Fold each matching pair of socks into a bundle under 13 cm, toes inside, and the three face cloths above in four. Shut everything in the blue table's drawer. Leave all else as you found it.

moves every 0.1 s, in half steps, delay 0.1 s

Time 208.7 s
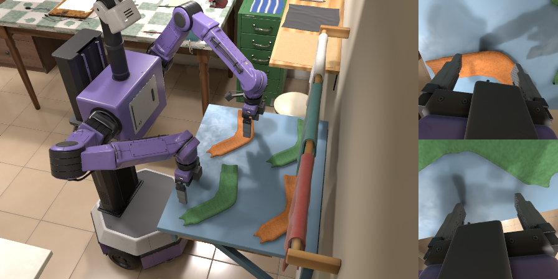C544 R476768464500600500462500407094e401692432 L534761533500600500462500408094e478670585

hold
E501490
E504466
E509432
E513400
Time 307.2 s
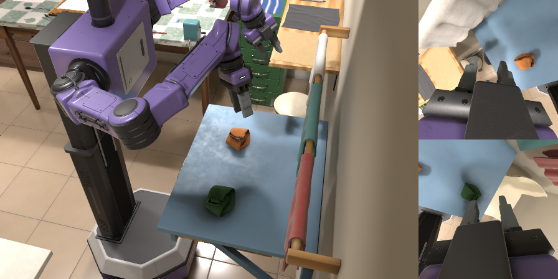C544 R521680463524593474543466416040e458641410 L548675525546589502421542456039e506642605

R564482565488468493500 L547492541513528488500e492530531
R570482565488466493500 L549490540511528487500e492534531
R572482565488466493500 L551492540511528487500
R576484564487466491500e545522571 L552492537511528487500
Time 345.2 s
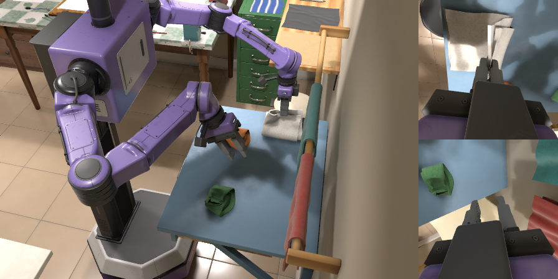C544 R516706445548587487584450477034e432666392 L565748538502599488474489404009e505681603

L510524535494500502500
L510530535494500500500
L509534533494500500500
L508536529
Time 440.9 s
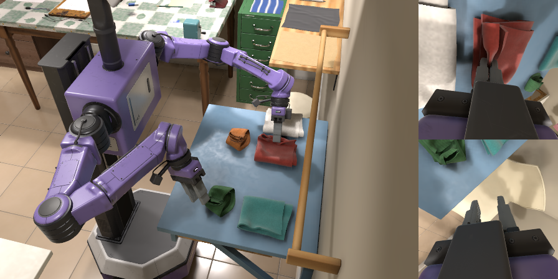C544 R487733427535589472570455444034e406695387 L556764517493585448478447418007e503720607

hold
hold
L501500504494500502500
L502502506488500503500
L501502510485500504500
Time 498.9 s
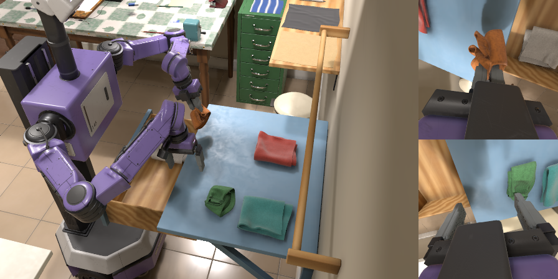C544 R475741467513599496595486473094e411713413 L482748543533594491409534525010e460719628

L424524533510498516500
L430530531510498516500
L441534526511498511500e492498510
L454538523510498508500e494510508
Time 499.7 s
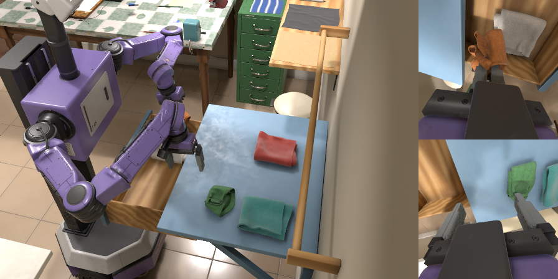C544 R475741467513599496595486473094e411713413 L464761552523597502406522526010e456719633

L491598506502498493500
L491598506502500491500
L493586506502500491500
L495570503500500494500
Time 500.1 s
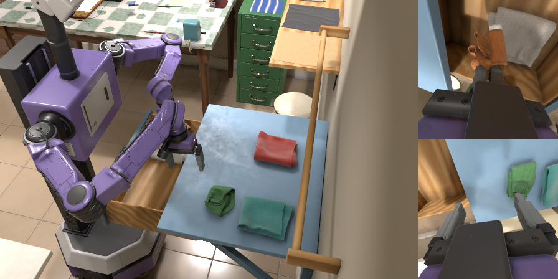C544 R475741467513599496595486473094e411713413 L462778553527596504407525526010e454729634

L496544501
hold
hold
hold
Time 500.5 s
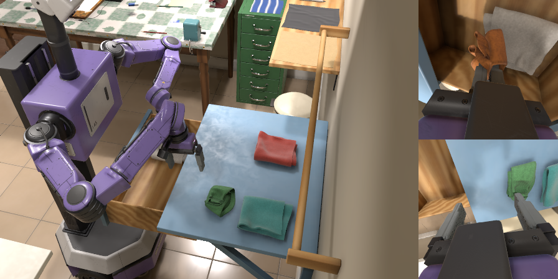C544 R475741467513599496595486473094e411713413 L462786553529595504407527526010e452733634

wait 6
L507502496500500494500e499512496
L516506490499500488500
L523510484497498482500
L526510483497498480500
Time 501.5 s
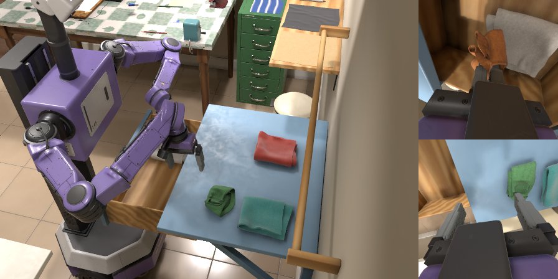C544 R475741467513599496595486473094e411713413 L464786552534594504409532525010e452734634

L528512480496498478500
L530512482496500476500
L530512480496500476500
L530512482496500476500
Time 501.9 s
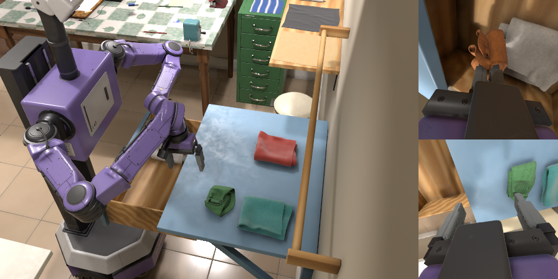C544 R475741467513599496595486473094e411713413 L469789549546589502413544524010e453737631

L532514481496498476500
L535516482496498476500e498522486
L539518481495498474500e498524486
L537518482496500476500e499520488
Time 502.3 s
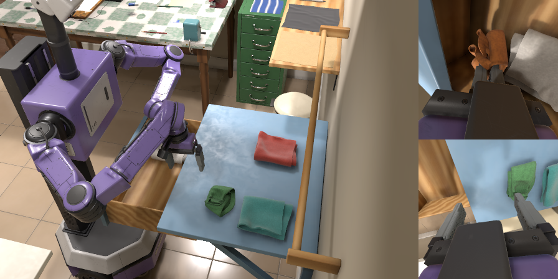C544 R475741467513599496595486473094e411713413 L475791545558581501420557522010e453740628

L531520485494500479500
L524520489496500485500
L511522495497500490500
L504524499
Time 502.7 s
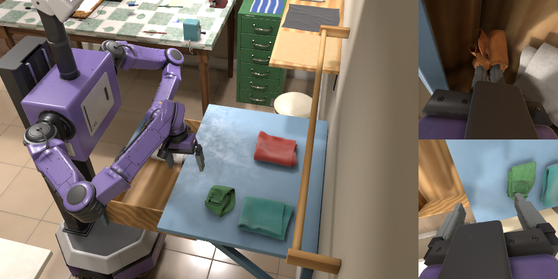C544 R475741467513599496595486473094e411713413 L480795543567574499428566520010e453743626

L496528501
L494530502
L494532502
L494528502
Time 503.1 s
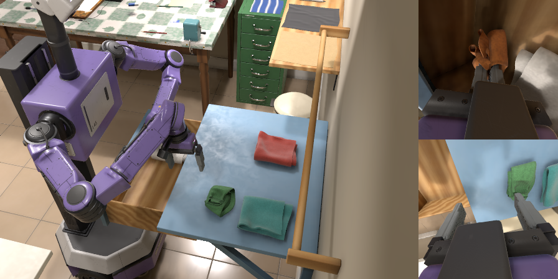C544 R475741467513599496595486473094e411713413 L480800543568573499428567520010e453745625

L494526502
L494520502
L498512501e494510502
hold
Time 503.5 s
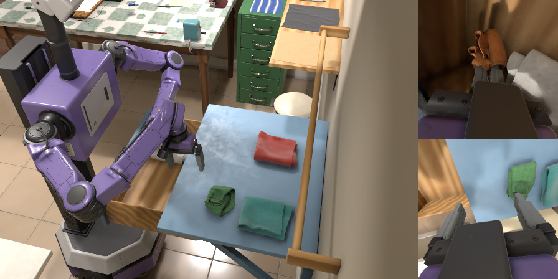C544 R475741467513599496595486473094e411713413 L479805543568573499428567520010e452746625

hold
hold
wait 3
L498500501501500502505
L496498501501500504516
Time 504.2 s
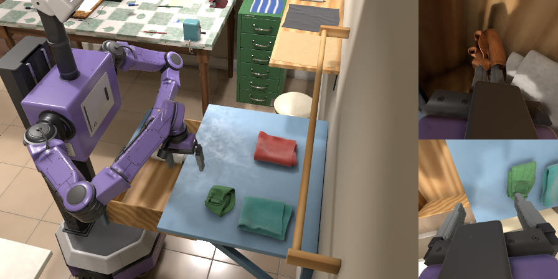C544 R475741467513599496595486473094e411713413 L479805543568573499428567520010e452747625

L496498501501500504500
L494496502502500506500
L486492504502500508500
L479488506503500512500
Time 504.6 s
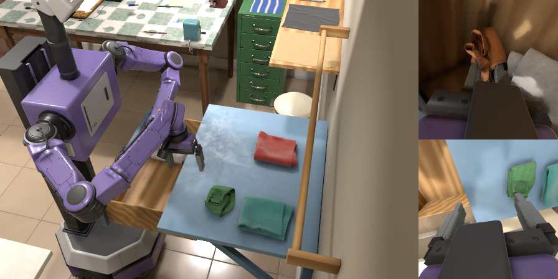C544 R475741467513599496595486473094e411713413 L478805543566575500427565520026e452746625

L473486507504500514500
L473484507504500515500
L473484509504500515500
L473484509504500514500
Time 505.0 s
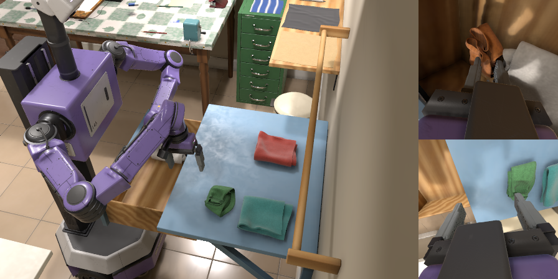C544 R475741467513599496595486473094e411713413 L474802544560580501422559522026e452745626

L481490507
hold
L498500501502500501500
hold
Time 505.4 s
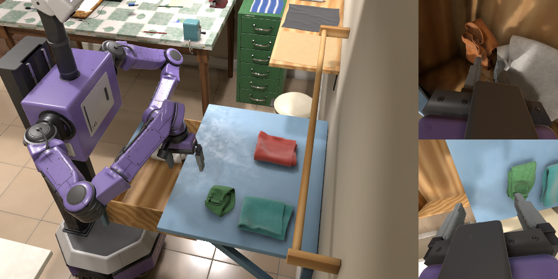C544 R475741467513599496595486473094e411713413 L470800546555583502419554522026e452744627

hold
hold
hold
L492488500500500506500
L484476502501500512500e499494504
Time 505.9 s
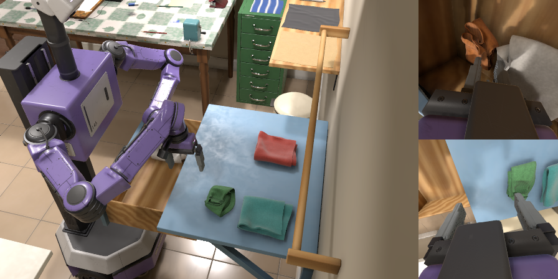C544 R475741467513599496595486473094e411713413 L470800546555583503418553523026e452744627

L476462502502500516500e503490503
L474458503503502520500e507486502
L477452500501502520500e511478501
L483448498501502520500e515474500
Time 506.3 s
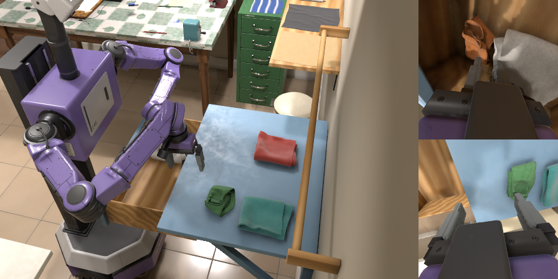C544 R475741467513599496595486473094e411713413 L467795546548588503414546524026e453742627

L491438496501502518500e518468497
L497430495500502516500e521462494
L502418491498502517500e523452492
L505408488498502515500e525446491
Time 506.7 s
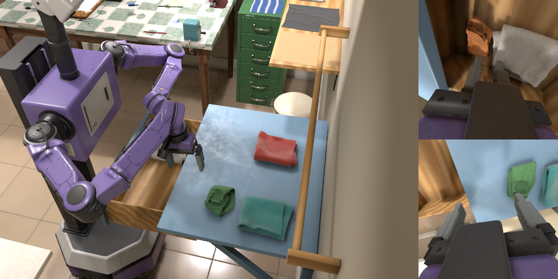C544 R475741467513599496595486473094e411713413 L465784545537593503410535525026e456737627

L508406485496502516500e522446490
L510412485495502514500e520450489
L510428485497500511500e518460489
L513446486496500507500
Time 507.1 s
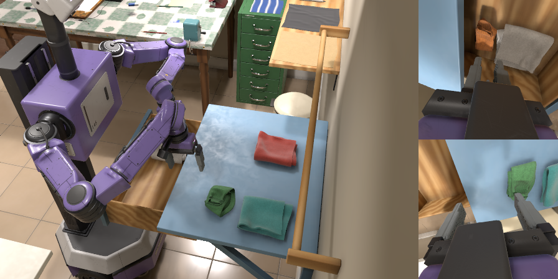C544 R475741467513599496595486473094e411713413 L466768543528596500407527526026e460728626

L519466485497500505500
L526480483497502503503
L538490480
L552492476498500501503
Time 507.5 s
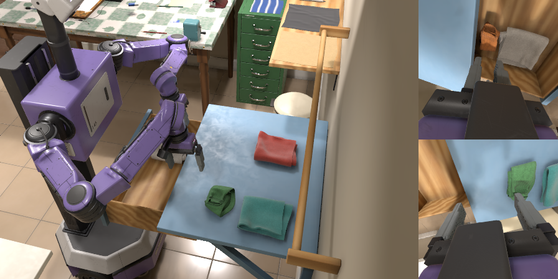C544 R475741467513599496595486473094e411713413 L469760540524597498406524526028e462724623

L565494470498500499500e511512472
L574494468498500499503e512518466
L582496466e512522466
L590494466498500499503e512516461
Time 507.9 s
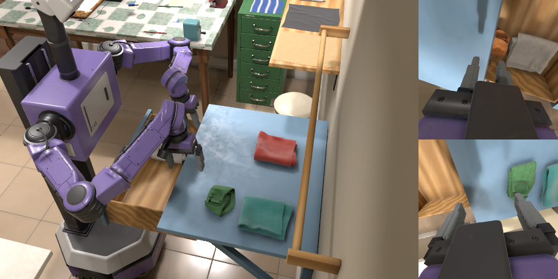C544 R475741467514599496595486473094e411713413 L479759535524597497406524526034e464725619

L598496463e513512457
L602496462498500499504e513514449
L606496461e514512443
L606496461498502499503e513508439
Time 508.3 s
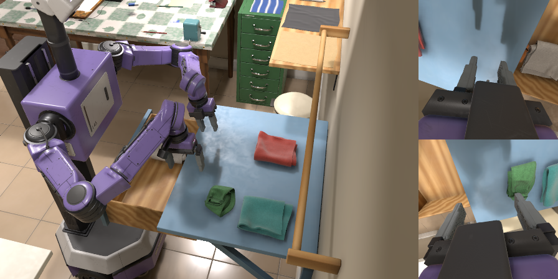C544 R475741467514599496595486473094e411713413 L496758529524597496406524526041e466727610

L604496462e510506437
L602496462497500497503e509500433
L596498464497500497500e507498432
L593496467497500497500e505492432
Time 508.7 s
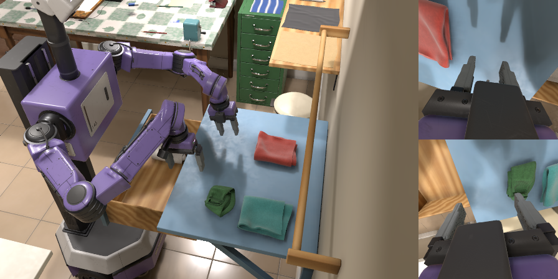C544 R475741467513599496595486473094e411713413 L515758522523597495406524526047e469728598

L585498469e501490434
L578496473497500497503e501482435
L564498477e499482442
L551498482
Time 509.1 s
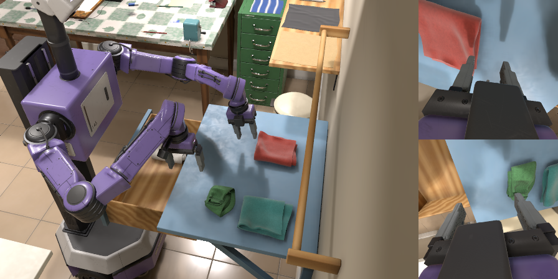C544 R475741467513599496595486473094e411713413 L531757516523597494406524526050e470726585

L532498489
hold
hold
hold
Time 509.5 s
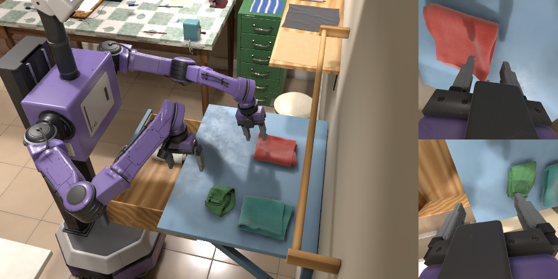C544 R475741467513599496595486473094e411713413 L537757514524597493407525526050e469723579

L504508499500500500500
L510520497501500502500
L514530498502500506500
L514532498502500506500
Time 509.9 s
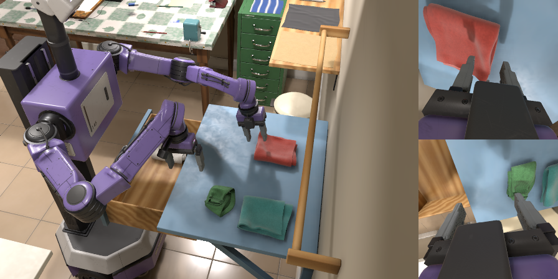C544 R475741467514599496595486473094e411713413 L538759514524597493407525526050e469723578

L512532499502500506500
L508530500
L504528501
L502524499
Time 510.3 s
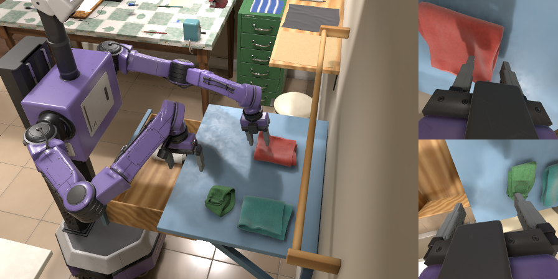C544 R475741467513599496595486473094e411713413 L540764514520598494406521526050e468723574

L502520499
L500514500
L500510500
hold
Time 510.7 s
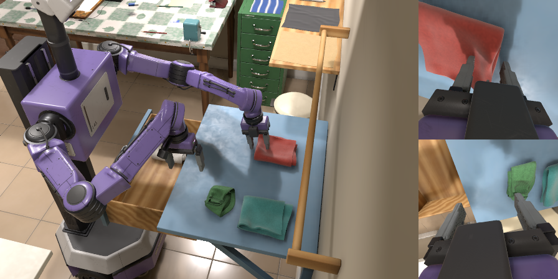C544 R475741467513599496595486473094e411713413 L541768514521598494406521526050e468724573

hold
hold
L502502499499500498493
L506502498499500496500
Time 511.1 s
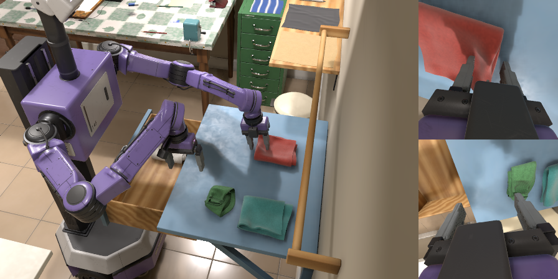C544 R475741467514599496595486473094e411713413 L541769514521598494406522526050e468724574

L508502498498500494494e499510502
L508502498498500492500
L508502498497500490494
L508500498497500488500
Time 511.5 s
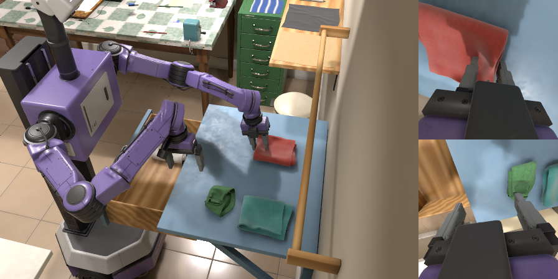C544 R475741467514599496595486473094e411713413 L542768513525597493407526526031e468725574

L508502498496500486494
L508502500495500483500
L508502498495500481494
L510502497494500477500
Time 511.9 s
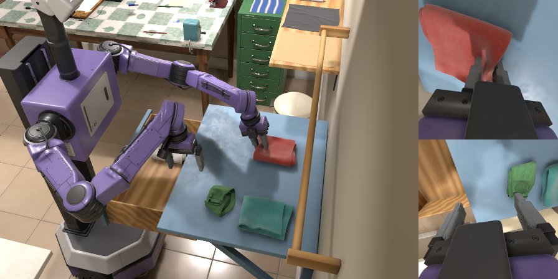C544 R475741467514599496595486473094e411713413 L543768513534594491410535525020e468727579

L510502497492500471493e497526544
L510502497489500468500e496530549
L506504498491500475500
L504504499
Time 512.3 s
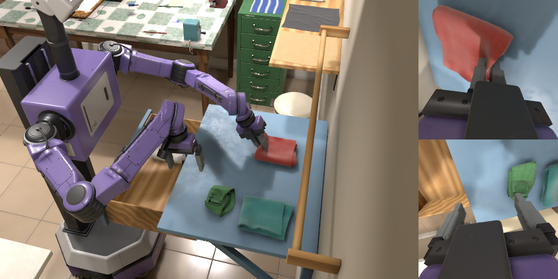C544 R475741467514599496595486473094e411713413 L545768513549586486417551523014e468731586

hold
L502502499499500498495
hold
L500504500500500500496
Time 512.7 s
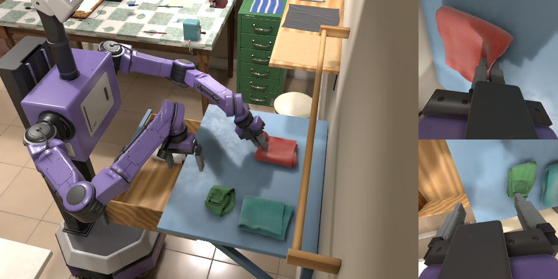C544 R475741467514599496595486473094e411713413 L545768512553584485419555522011e468733589

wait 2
L502502499
L502502499500500500497
L502502499500500500497
L500504500500500500497
L500504500500500500497
L500504500500500500497
hold
L502502499
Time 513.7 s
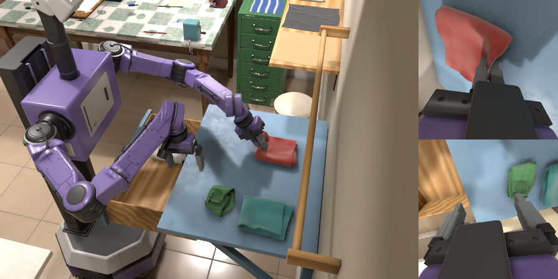C544 R475741467514599496595486473094e411713413 L545768513553584485419555522009e468733589

L500494500
L500484500501500502500
L498474501501500502497
L498466501
L496462501501500502497e501490498
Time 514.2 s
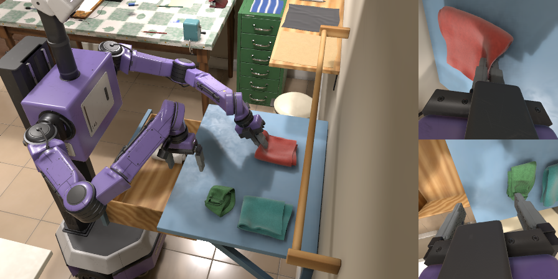C544 R475741467513599496595486473094e411713413 L545766513552584486419554523009e468731589

L494462502
L492460502501500502500
L490458503501500504500
L488452503
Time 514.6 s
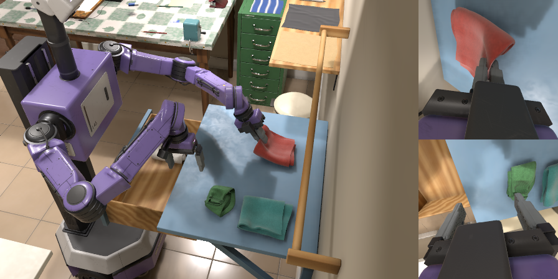C544 R475741467513599496595486473094e411713413 L544759513551585486418553523009e469729588

L485450504501500504500
L481448505502500506500e504480499
L479450508502500506500e504482499
L477452506502500506500e502486499
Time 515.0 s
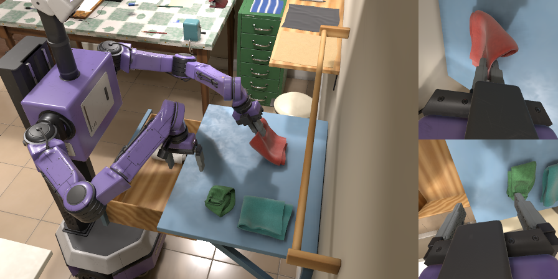C544 R475741467513599496595486473094e411713413 L541751514549586486417551523009e470725589

L475454507502500506500
L471460508502500508500
L470464510502500508500
L465468509502500506500
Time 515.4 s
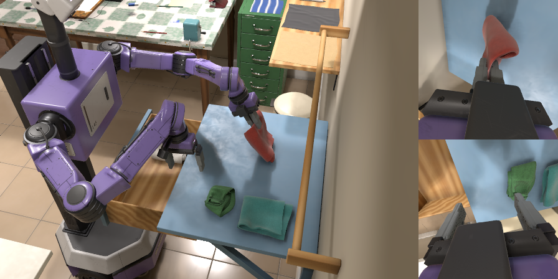C544 R475741467513599496595486473094e411713413 L537742515545588487415547523009e470722589

L458474507502500506500
L450476505503500505500e501490512
L441478505504500507500e500492515
L435478503e501490512
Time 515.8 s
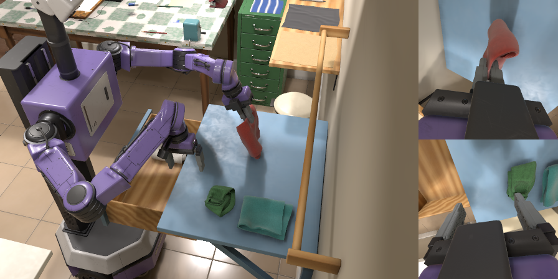C544 R475741467513599496595486473094e411713413 L530737516543590488414544524009e471719592

L430480500502500508500e500484516
L426484501e501480518
L423486500502500508500e500480516
L425490499502500508500
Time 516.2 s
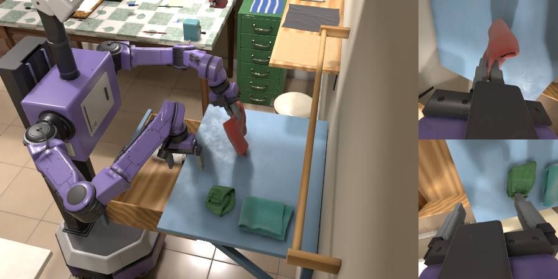C544 R475741467513599496595486473094e411713413 L517733516540591489412541525009e471717595

L427494499502500508500
L427500497502500508500
L427504497502500508500e500482508
L424506493502500508500e499484504
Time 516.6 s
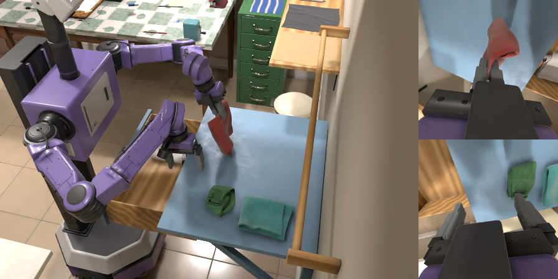C544 R475741467513599496595486473094e411713413 L504732516537592490411538525009e470713598

L421510492502500508500e499482498
L421514490503500510500e500484500
L419518491503500510500e500486494
L420518488503500510500
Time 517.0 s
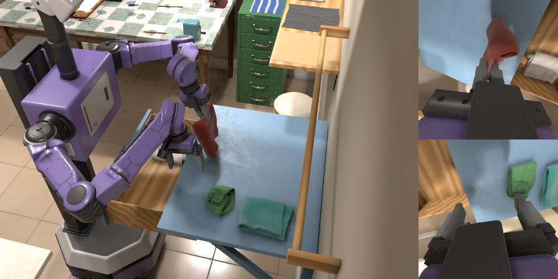C544 R475741467513599496595486473094e411713413 L490734515533594491410535525009e470710599

L420520488502500508500
L424518487502500508500
L427518489502500508500e501488487
L435516490e500490485
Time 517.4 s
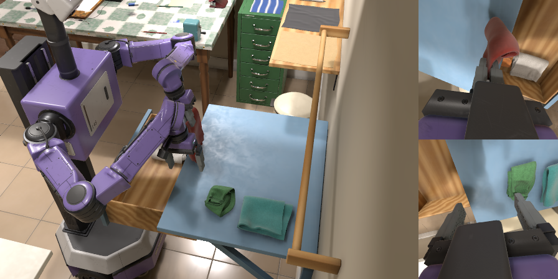C544 R475741467513599496595486473094e411713413 L476737513529595492408530526009e470707597

L440516491502500506500e501498481
L448512493502500506500e500492485
L457512493502500506500e500492485
L474508497e500496492
